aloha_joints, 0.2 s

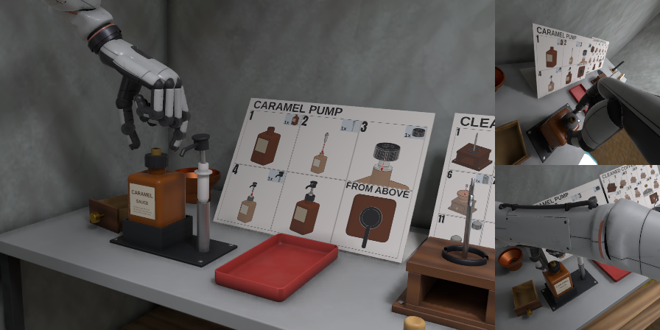R joints -17 8 93 -68 97 69, 599 25 206, 1 0 -100, 28 -96 1, 34, tips 21 29 176, 21 105 178, 9 62 105, -14 57 94, -30 56 84. Torso joints 395. Camera -331 -547 400, 90 37 -22, 38 -92 2
[-0.300, 0.146, 1.624, -1.179, 1.701, 1.196, 0.25, 0.021, 0.029, 0.176, 0.021, 0.105, 0.178, 0.009, 0.062, 0.105, -0.014, 0.057, 0.094, -0.030, 0.056, 0.084, 0.395]

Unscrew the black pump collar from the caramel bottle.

[-0.300, 0.220, 1.590, -1.196, 1.789, 1.290, 0.23, 0.021, 0.031, 0.176, 0.021, 0.103, 0.178, 0.009, 0.062, 0.105, -0.014, 0.057, 0.094, -0.030, 0.056, 0.084, 0.395]
